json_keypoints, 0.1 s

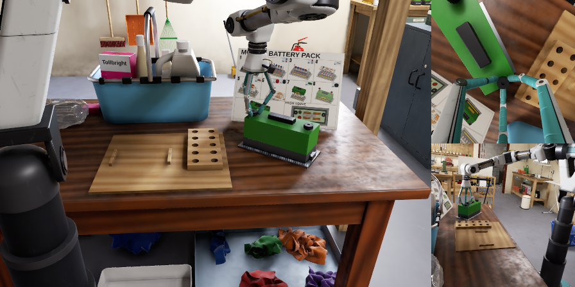R 478 -619 130, 0 1 -100, 33 94 1, 24, tips 0 -19 199, 17 9 199, -15 9 199. Base. Camera -524 -159 596, 84 -27 -47, -31 -95 0
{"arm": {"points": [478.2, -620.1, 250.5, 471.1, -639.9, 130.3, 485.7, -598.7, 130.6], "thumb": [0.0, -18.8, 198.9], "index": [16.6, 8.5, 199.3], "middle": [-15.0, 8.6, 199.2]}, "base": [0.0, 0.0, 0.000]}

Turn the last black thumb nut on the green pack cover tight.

{"arm": {"points": [478.5, -619.6, 250.6, 465.8, -626.3, 130.7, 490.4, -611.5, 130.6], "thumb": [0.0, -5.4, 195.1], "index": [-2.1, -0.8, 192.5], "middle": [1.9, -1.5, 193.1]}, "base": [0.0, 0.1, 0.000]}
